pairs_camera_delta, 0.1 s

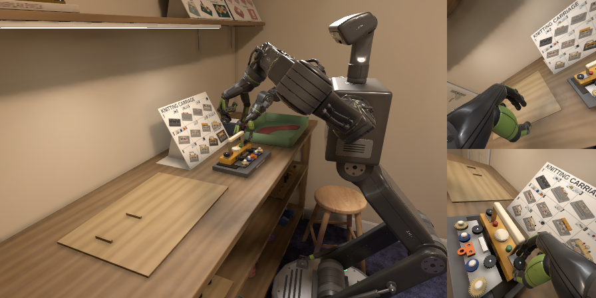R 104 -44 1453, 2 99 16, -99 4 -10, 26, tips 15 27 125, 24 68 126, 6 68 125, -10 40 66, -21 39 60. L 39 -99 980, 2 93 37, 95 9 -29, 31, tips 15 -23 124, 24 -69 125, 6 -70 125, -10 -40 66, -21 -39 60. Base. Camera 574, -1 -93 -37

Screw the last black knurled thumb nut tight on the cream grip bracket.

R: position x=+0 y=+0 z=+0 rotation rx=+0.0 ry=+0.1 rz=+0.0 grip=-6 thumb thumb_x=+0 thumb_y=+8 thumb_z=-2 index index_x=-1 index_y=-4 index_z=-2 middle middle_x=+0 middle_y=-3 middle_z=-2 ring ring_x=+0 ring_y=+0 ring_z=+0 little little_x=+0 little_y=+0 little_z=-1 | L: position x=+0 y=+0 z=+0 grip=+1 thumb thumb_x=+0 thumb_y=+0 thumb_z=+0 middle middle_x=+0 middle_y=+0 middle_z=-1 ring ring_x=+0 ring_y=+0 ring_z=+0 little little_x=+0 little_y=+0 little_z=+0 | base forward=+0 left=+0 turn_left=+0.0
